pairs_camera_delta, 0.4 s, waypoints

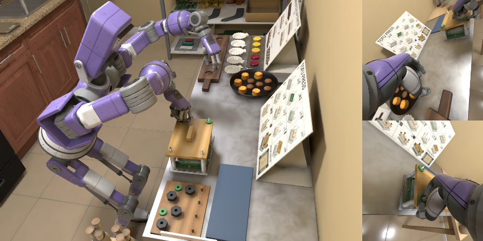R -2 5 1283, -6 88 48, 78 34 -52, 12, tips 17 27 107, 17 65 108, 6 44 68, -10 41 60. L 143 -261 1488, 11 76 64, -52 -51 69, 42, tips 15 -18 125, 23 -76 125, 6 -75 126, -10 -40 66. Base. Camera 936, -10 -75 -65

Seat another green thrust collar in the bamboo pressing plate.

R: position x=+0 y=+0 z=+1 rotation rx=+0.5 ry=+0.2 rz=+0.5 grip=+5 thumb thumb_x=-1 thumb_y=-4 thumb_z=+1 index index_x=-1 index_y=+4 index_z=+0 middle middle_x=+0 middle_y=+0 middle_z=+0 ring ring_x=+0 ring_y=+0 ring_z=+0 | L: position x=-1 y=+0 z=-1 rotation rx=+0.2 ry=+0.4 rz=+0.4 grip=+1 thumb thumb_x=+0 thumb_y=+0 thumb_z=+0 index index_x=+0 index_y=+0 index_z=+0 ring ring_x=+0 ring_y=+0 ring_z=-1 | base forward=+0 left=+1 turn_left=+0.0
